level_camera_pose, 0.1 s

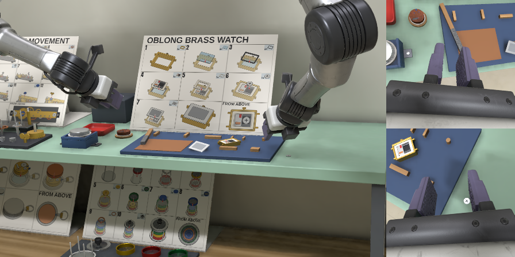R 189 416 1537, -19 59 79, 97 0 23, 48. L -226 338 1628, 46 58 68, 83 0 -56, 22. Base. Camera 1331, -1 25 97, 100 5 0
R547604634481559579597500523048 L444585657546558568583500444022 B500500500

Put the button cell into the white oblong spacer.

R553608630484559579598500519048 L443585657546558568583501444022
